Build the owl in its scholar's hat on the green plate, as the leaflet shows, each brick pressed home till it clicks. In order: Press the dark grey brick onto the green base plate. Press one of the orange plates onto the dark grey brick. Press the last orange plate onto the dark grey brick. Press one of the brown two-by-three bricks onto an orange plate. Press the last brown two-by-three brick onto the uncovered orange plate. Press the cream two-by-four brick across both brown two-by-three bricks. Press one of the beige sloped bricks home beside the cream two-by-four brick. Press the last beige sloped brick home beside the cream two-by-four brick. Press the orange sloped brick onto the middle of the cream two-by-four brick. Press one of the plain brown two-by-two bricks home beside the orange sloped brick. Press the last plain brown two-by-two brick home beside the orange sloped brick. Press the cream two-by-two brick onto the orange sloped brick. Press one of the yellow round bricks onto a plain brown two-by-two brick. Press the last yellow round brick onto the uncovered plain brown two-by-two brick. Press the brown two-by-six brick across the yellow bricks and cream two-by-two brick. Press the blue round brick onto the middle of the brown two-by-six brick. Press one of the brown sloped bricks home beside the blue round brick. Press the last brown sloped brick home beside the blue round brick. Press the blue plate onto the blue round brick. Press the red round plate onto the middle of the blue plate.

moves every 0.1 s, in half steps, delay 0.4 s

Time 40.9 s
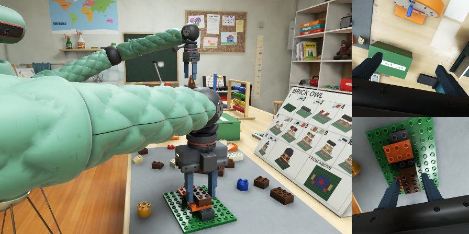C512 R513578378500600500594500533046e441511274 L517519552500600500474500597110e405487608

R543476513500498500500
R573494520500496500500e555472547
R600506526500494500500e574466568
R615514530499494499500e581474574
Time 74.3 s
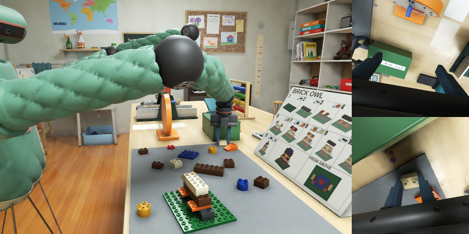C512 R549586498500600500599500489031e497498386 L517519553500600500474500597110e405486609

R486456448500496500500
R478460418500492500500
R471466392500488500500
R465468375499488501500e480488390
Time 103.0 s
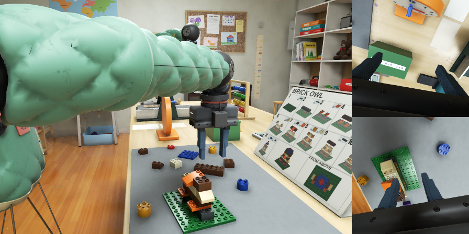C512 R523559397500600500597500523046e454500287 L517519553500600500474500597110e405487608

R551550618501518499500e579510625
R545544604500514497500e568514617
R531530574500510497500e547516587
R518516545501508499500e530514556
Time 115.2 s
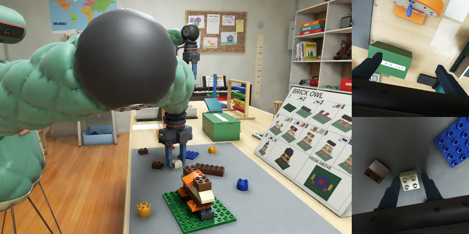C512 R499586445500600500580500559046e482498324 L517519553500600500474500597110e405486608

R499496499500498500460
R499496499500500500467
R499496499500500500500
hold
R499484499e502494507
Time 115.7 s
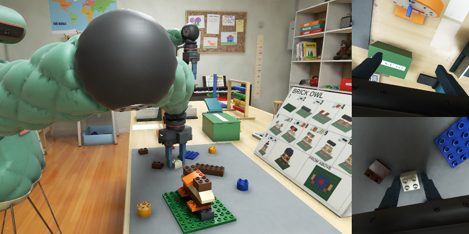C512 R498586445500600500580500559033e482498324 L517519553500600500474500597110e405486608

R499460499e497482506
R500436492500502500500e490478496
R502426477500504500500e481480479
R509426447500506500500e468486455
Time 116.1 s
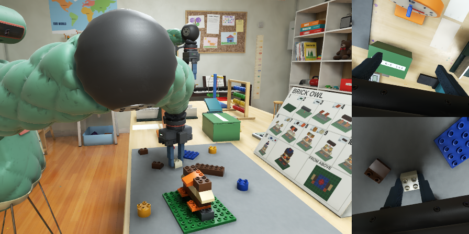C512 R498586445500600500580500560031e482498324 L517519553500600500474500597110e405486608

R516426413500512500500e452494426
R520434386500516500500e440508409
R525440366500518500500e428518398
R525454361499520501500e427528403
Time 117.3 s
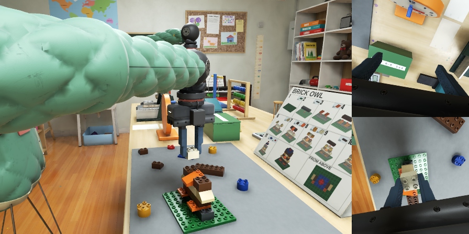C512 R509558393500600501593500538031e449502282 L517519553500600500474500597110e405487608

R499506501
R497504500
hold
hold
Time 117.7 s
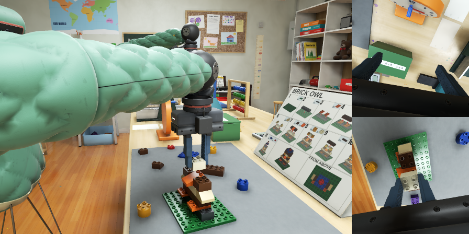C512 R511559383500600500594500533031e443506277 L517519553500600500474500597110e405487608

hold
hold
hold
R497496503
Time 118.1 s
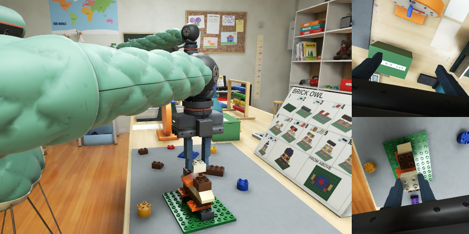C512 R511561383500600500594500533031e443507276 L517519552500600500474500597110e405487608

R496496504
hold
hold
hold
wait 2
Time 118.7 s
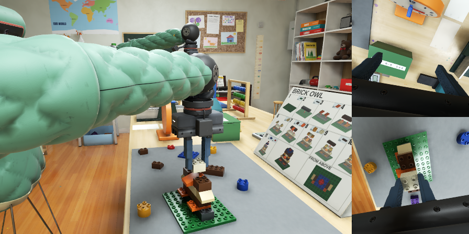C512 R511560384500600500594500533031e443507277 L517519552500600500474500597110e405487608

hold
R496502502
R496508502
R499510501
R499508501
R499508501
R497508500
R497510500
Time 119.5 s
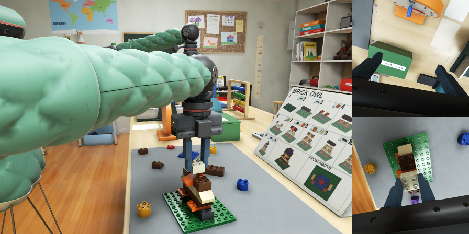C512 R511561384500600500594500533031e444507277 L517519552500600500474500597110e405487608

R497512500
R497514500500500500500
hold
R497508500
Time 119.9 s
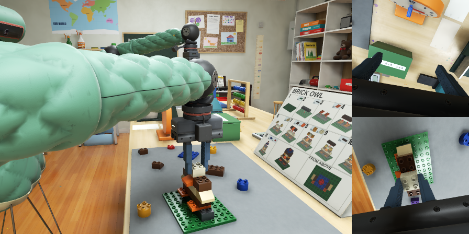C512 R511563384500600500594500533031e444508277 L517519552500600500474500597110e405487608

R497500500
R497498500
hold
hold
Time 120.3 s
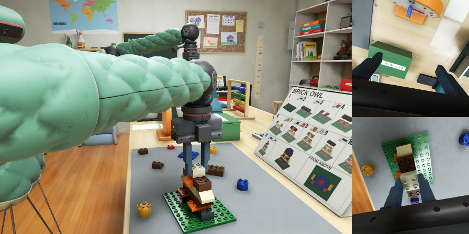C512 R511564384501600500594499533031e444508276 L517519553500600500474500597110e405487608

R496498502500500500515
hold
hold
R499496501
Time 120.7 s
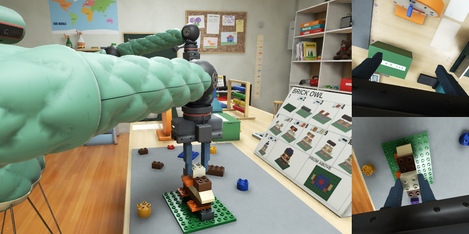C512 R511564384500600500594500533031e444508276 L517519552500600500474500597110e405487608

R499480501
R499450501e507480510
R489436500500496500500e502476507
R474448498500490500500
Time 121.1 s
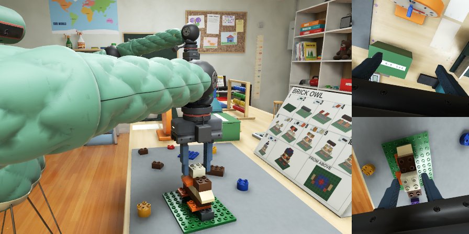C512 R511564384500600500594500533046e444508276 L517519552500600500474500597110e405487608

R446472490500480500500
R415496485500466500500
R393518478500456500500
R386538477500454500500e447546460
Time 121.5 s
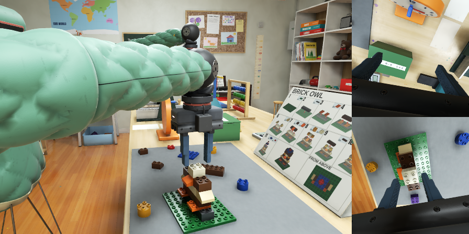C512 R510556384500600500594500534046e443506276 L517519552500600500474500597110e405487608

R401564483500460500500e453546466
R429592490499472501500e471542478
R460594495499484501500e488530492
R484572499
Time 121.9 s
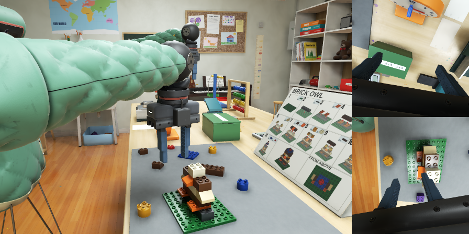C512 R498554381500600500586500550046e434511270 L517519552500600500474500597110e405487608

R494544500
hold
R497500500
hold
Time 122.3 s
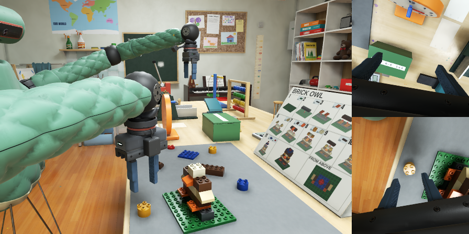C512 R480572378500600500571500571046e426520264 L517519553500600500474500597110e405487608

hold
R500514503
R499532504
R497538503
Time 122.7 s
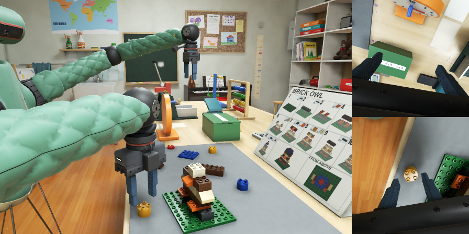C512 R479578378500600500570500571046e425522263 L517519552500600500474500597110e405487608

R499528501
R497514500
hold
hold
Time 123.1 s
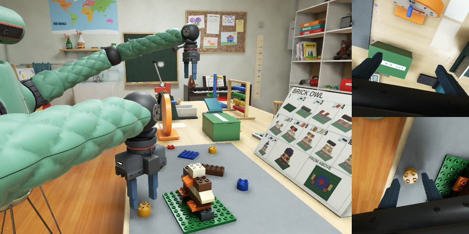C512 R479581378500600500570500571046e426523264 L517519553500600500474500597110e405487608

hold
R499498501500500500460
R499498501500500500460
R499496501500500500460
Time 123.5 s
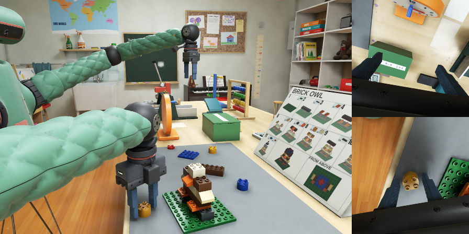C512 R479586378500600500570500571046e426524264 L517519552500600500474500597110e405487608

R499496501500500500467
hold
hold
R497478500
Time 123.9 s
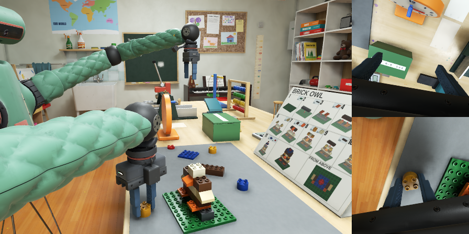C512 R479586378500600500570500571031e426524264 L517519552500600500474500597110e405487608

R497446500
R501420501
R509408503500504500500e514468511
R521406501500510500500
R537410499500514500500
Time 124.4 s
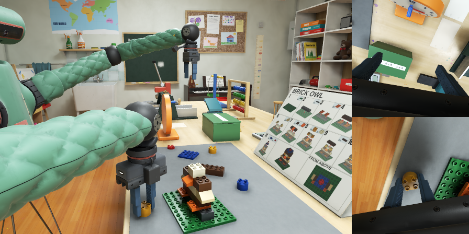C512 R479585378500600500570500571030e426523264 L517519552500600500474500597110e405487608

R549422497500518500500
R558438497500522500500
R561456497500524500500
R559470496499524499500e532466525
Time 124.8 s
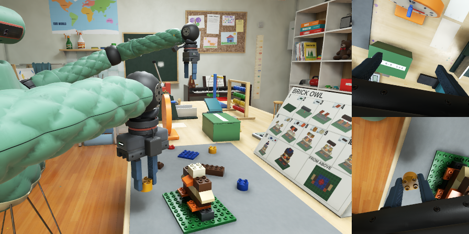C512 R481570378500600501572499570030e427519264 L517519552500600500474500597110e405487608

R558484497499524499500
R559492499499524499500
R558502497500524500500
R554506496500522500500
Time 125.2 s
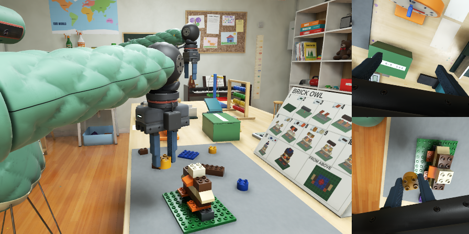C512 R494554377500600501582500557030e431514268 L517519552500600500474500597110e405487608

R544508498500518497500
R527510501500512497500
R513508501
R504506501500502500500
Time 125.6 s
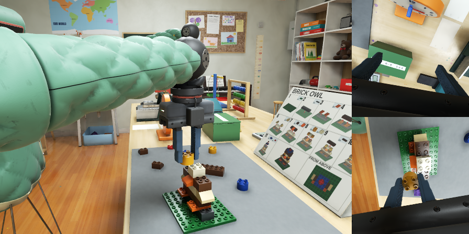C512 R506553376499600500591500542030e436509271 L517519553500600500474500597110e405487608

R499504501
hold
hold
hold
